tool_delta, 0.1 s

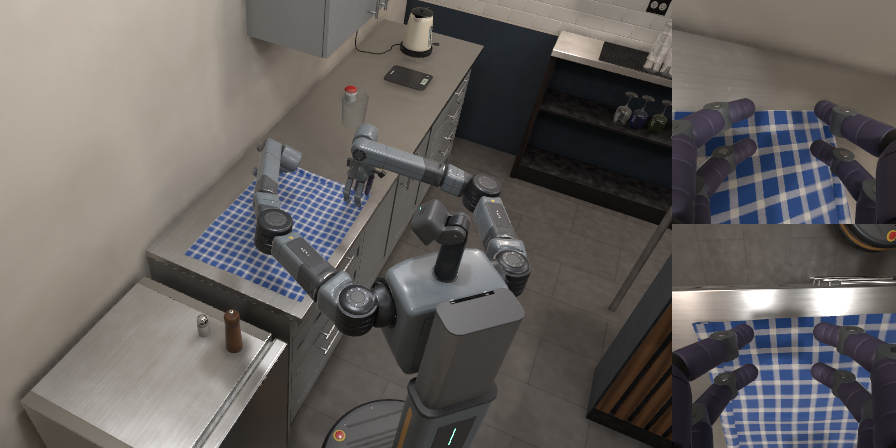R 178 1446 1678, -1 100 1, -43 1 -90, 55, tips 22 -37 175, 22 37 176, -22 37 176, -22 -37 176. L -176 1446 1828, -36 66 66, 53 -44 73, 56, tips 22 38 176, 22 -37 176, -22 -38 176, -22 38 176. Camera 2449, 5 69 72, 100 -7 0

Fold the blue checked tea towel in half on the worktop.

R495545507499500499499t500500500i500500500m500500500r500499499 L514461491517497505501t500500500i500499500m500500499r500500500
